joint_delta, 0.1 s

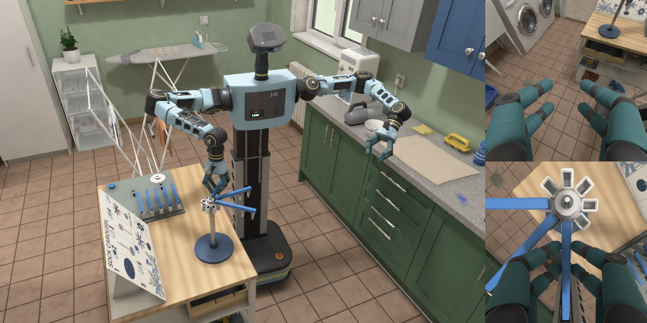R joints -48 113 45 118 94 -76 166, 438 -306 274, 10 -6 -99, -51 -86 0, 10, tips 19 -13 130, 19 14 130, -19 13 131, -19 -13 131. L joints 52 93 -54 97 137 -63 21, 477 369 330, 38 -67 -64, -87 -49 0, 34, tips 18 25 131, 19 -25 131, -19 -25 131, -19 25 131. Torso joints 852. Base. Camera 1506 -496 1155, -79 22 -57, 27 96 -1

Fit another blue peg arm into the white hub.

R500499501497503500498502t500499500i500501500m500501500r500499500 L500500500500501500499501i500500500m500500500r500500500 B500500500
